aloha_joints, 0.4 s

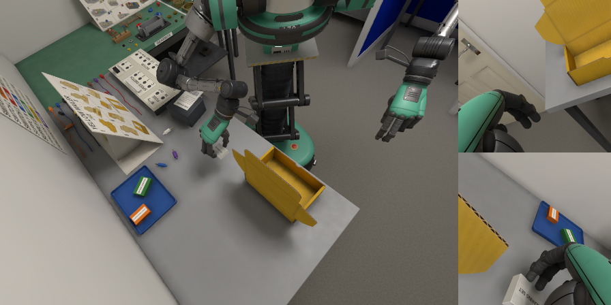R joints 28 47 -33 128 15 -115 90, 427 -265 906, 2 0 -100, 59 -80 1, 33, tips 15 22 124, 25 71 125, 6 69 125, -10 43 56, -22 41 51. L joints 36 90 -39 132 67 -41 23, 439 242 967, 13 -6 -99, -88 46 -15, 60, tips 15 -9 124, 24 -84 125, 6 -84 125, -10 -40 66, -22 -39 60. Torso joints 268. Base. Camera 810 -163 1559, -49 -9 -87, 3 99 -12
[0.626, 1.570, -0.673, 2.306, 1.178, -0.707, 0.406, 0.62, 0.015, -0.009, 0.124, 0.024, -0.084, 0.125, 0.006, -0.084, 0.125, -0.010, -0.040, 0.066, -0.022, -0.039, 0.060, 0.484, 0.819, -0.577, 2.239, 0.258, -2.014, 1.569, 0.35, 0.015, 0.022, 0.124, 0.025, 0.071, 0.125, 0.006, 0.069, 0.125, -0.010, 0.043, 0.056, -0.022, 0.041, 0.051, 0.268, 0.000, 0.000, 0.000]

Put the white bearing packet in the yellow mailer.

[0.626, 1.571, -0.673, 2.305, 1.180, -0.706, 0.404, 0.62, 0.015, -0.010, 0.124, 0.024, -0.084, 0.125, 0.006, -0.084, 0.125, -0.010, -0.040, 0.066, -0.021, -0.039, 0.059, 1.133, 0.847, -1.314, 2.249, 0.637, -2.023, 2.073, 0.19, 0.017, 0.036, 0.121, 0.023, 0.062, 0.123, 0.005, 0.063, 0.123, -0.010, 0.043, 0.056, -0.021, 0.041, 0.051, 0.267, 0.000, 0.000, 0.000]
